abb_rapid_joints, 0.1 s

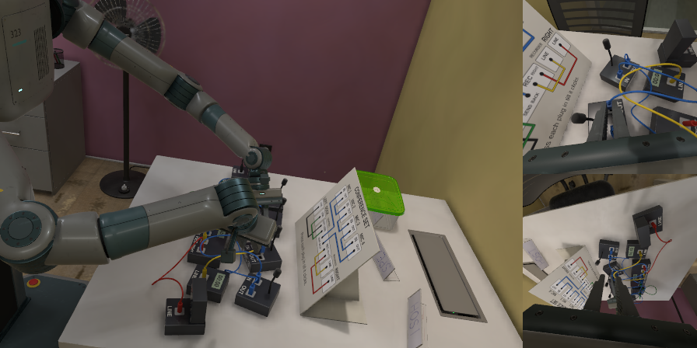R joints 55 38 -46 78 -95 79 132, 731 -219 285, 16 56 -81, -96 27 0, 24. L joints 58 17 -76 54 85 -47 -42, 766 32 87, 22 -52 -83, -92 -40 0, 11. Torso joints 818. Base. Camera 727 -1021 949, 0 86 -51, 98 9 15
T_ROB_R: MoveAbsJ [55.3,37.6,-45.6,77.8,-95.2,78.7,132.1], vmax, fine, tool0;
T_ROB_R: g_MoveTo 23.8;
T_ROB_L: MoveAbsJ [57.6,17.0,-75.7,53.8,85.2,-46.6,-41.6], vmax, fine, tool0;
T_ROB_L: g_MoveTo 10.8;
Set_torso [817.8];
Set_base [0.0,0.0,0.0];

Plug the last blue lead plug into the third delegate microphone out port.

T_ROB_L: MoveAbsJ [56.8,17.1,-75.4,53.6,85.4,-45.9,-42.6], vmax, fine, tool0;
T_ROB_L: g_MoveTo 0.3;
Set_base [-0.1,0.0,0.0];
